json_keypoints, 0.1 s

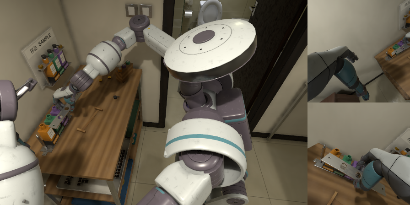R 785 -126 987, 14 -1 -99, 99 -2 14, 37, tips 21 28 153, 34 86 154, 9 86 154. L 607 307 1307, 0 0 -100, -100 0 0, 119, tips 21 14 152, 30 -130 154, 6 -130 154. Base. Camera 157 497 1761, 14 -70 -70, -98 -20 1
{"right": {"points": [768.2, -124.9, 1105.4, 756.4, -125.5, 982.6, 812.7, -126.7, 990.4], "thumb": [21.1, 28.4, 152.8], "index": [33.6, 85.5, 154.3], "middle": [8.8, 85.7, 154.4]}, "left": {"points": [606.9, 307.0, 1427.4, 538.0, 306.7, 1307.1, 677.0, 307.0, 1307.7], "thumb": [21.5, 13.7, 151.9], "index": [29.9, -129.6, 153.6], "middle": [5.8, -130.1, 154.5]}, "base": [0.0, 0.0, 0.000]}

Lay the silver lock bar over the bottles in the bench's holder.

{"right": {"points": [796.3, -96.0, 1129.6, 797.9, -96.8, 1007.7, 839.5, -95.2, 1015.6], "thumb": [22.4, 46.0, 149.1], "index": [32.6, 76.7, 152.3], "middle": [8.4, 77.8, 152.1]}, "left": {"points": [607.3, 307.2, 1426.6, 538.1, 306.9, 1306.4, 677.1, 307.1, 1306.8]}, "base": [-0.1, 0.1, 0.000]}
